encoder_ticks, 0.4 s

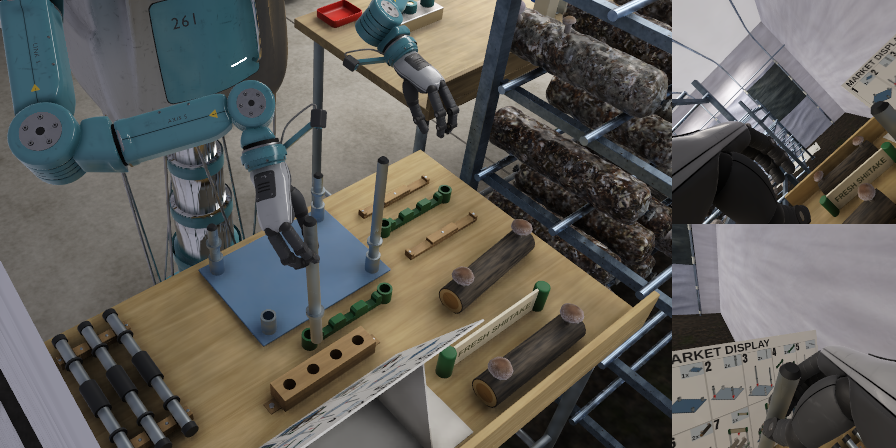R joints 62 26 -71 101 18 -93 124, 563 -111 315, 39 32 -86, 63 -77 0, 12, tips 15 32 124, 24 59 125, 6 60 125. L joints 7 60 -33 135 -7 -60 69, 439 266 295, 47 0 -88, -88 0 -47, 36, tips 15 -21 124, 24 -72 125, 6 -72 125. Torso joints 458. Base. Camera 1116 -538 1066, -54 46 -70, 62 78 3
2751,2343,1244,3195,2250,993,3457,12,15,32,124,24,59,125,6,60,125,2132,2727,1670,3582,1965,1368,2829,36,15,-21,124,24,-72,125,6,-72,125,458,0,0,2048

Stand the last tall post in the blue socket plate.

2693,2427,1216,3446,2230,893,3508,0,17,51,117,22,51,122,6,50,121,2133,2727,1670,3582,1966,1368,2828,36,15,-20,124,24,-72,125,6,-72,125,458,0,0,2048
